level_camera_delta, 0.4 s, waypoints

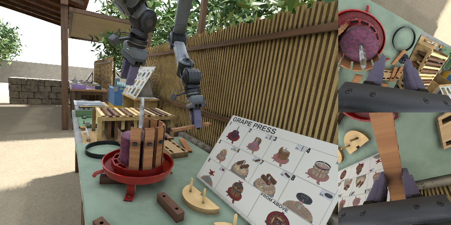R 135 189 808, 18 96 -21, -16 24 96, 34. L -152 16 715, -26 91 32, -58 -41 70, 40. Base. Camera 396, 2 18 98, 100 -9 0

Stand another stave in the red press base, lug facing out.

R420460523489535471490 L500500500500500500500
